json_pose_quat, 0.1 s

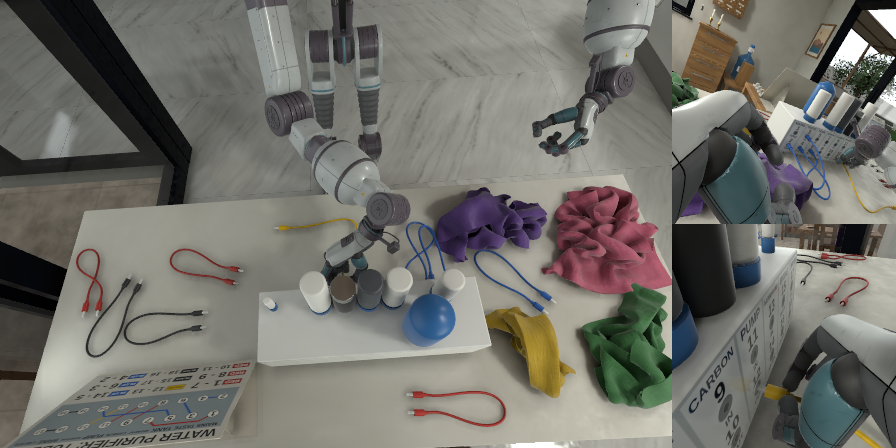R 782 -58 31, 48 -1 -88, -2 -100 0, 0, tips 24 49 133, 27 76 135, 9 56 79. L 479 480 189, 8 -90 -43, -98 0 -19, 12, tips 24 -35 134, 26 -81 136, 9 -54 93. Base. Camera 1049 -53 970, -43 -2 -90, 6 100 -5
{"right": {"position": [0.782, -0.058, 0.031], "rotation": [0.002, 0.969, -0.008, 0.246], "gripper": 0.000, "thumb": [0.024, 0.049, 0.133], "index": [0.027, 0.076, 0.135], "middle": [0.009, 0.056, 0.079]}, "left": {"position": [0.479, 0.480, 0.189], "rotation": [0.319, 0.561, -0.632, 0.430], "gripper": 0.012, "thumb": [0.024, -0.035, 0.134], "index": [0.026, -0.081, 0.136], "middle": [0.009, -0.054, 0.093]}, "base": [0.000, 0.000, 0.000]}

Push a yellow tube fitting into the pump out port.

{"right": {"position": [0.789, -0.060, 0.033], "rotation": [0.005, 0.960, -0.021, 0.280], "gripper": 0.001, "thumb": [0.029, 0.070, 0.120], "index": [0.031, 0.056, 0.123], "middle": [0.009, 0.056, 0.078]}, "left": {"position": [0.479, 0.480, 0.190], "middle": [0.009, -0.054, 0.092]}}
